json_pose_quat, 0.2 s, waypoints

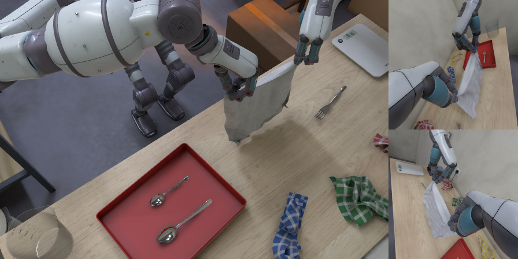R 719 -111 1134, 0 0 -100, 75 66 0, 0, tips 19 54 152, 30 61 155, 5 61 154. L 738 99 1134, 1 -1 -100, -68 74 -1, 0, tips 21 -51 153, 28 -68 155, 4 -58 154. Base. Camera 1067 -472 1790, -41 29 -87, 58 81 0
{"right": {"position": [0.719, -0.111, 1.134], "rotation": [0.001, 0.412, 0.911, 0.002], "gripper": 0.000, "thumb": [0.019, 0.054, 0.152], "index": [0.030, 0.061, 0.155], "middle": [0.005, 0.061, 0.154]}, "left": {"position": [0.738, 0.099, 1.134], "rotation": [0.003, -0.362, 0.932, -0.005], "gripper": 0.000, "thumb": [0.021, -0.051, 0.153], "index": [0.028, -0.068, 0.155], "middle": [0.004, -0.058, 0.154]}, "base": [0.000, 0.000, 0.000]}

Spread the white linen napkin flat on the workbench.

{"right": {"position": [0.689, -0.106, 1.147], "rotation": [-0.003, 0.392, 0.920, 0.000], "thumb": [0.026, 0.084, 0.137], "index": [0.028, 0.039, 0.144], "middle": [0.007, 0.051, 0.148]}, "left": {"position": [0.699, 0.105, 1.148], "rotation": [0.001, -0.381, 0.925, -0.001], "thumb": [0.026, -0.084, 0.138], "index": [0.029, -0.043, 0.144], "middle": [0.007, -0.049, 0.148]}}
